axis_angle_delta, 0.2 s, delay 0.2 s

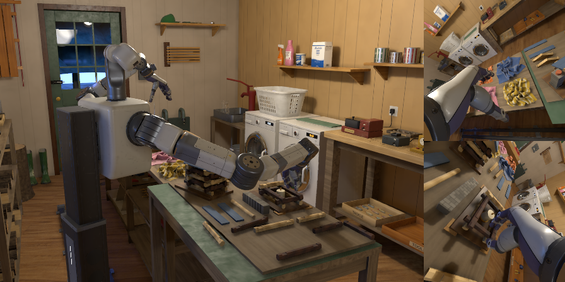R 655 -366 120, 22 -3 -97, 25 97 2, 29, tips 15 25 124, 24 68 126, 6 69 125, -10 40 66, -22 39 59. L 480 380 436, 0 0 -100, -100 0 0, 96, tips 15 12 123, 21 -106 124, 4 -106 125, -13 -107 122, -28 -104 102. Base. Camera -593 -1330 685, 62 75 -23, 77 -64 0

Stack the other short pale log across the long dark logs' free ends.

right position: -2.5 -8.9 -1.5; rotation: -0.97 0.23 0.07 1.1; gripper: 2.9; thumb: 0.0 0.0 0.0; index: 0.0 0.0 0.0; middle: 0.0 0.0 0.0; ring: 0.0 0.0 0.0; little: 0.0 0.0 0.0
left position: 0.0 0.0 0.0
base: 0.0 0.0 0.0
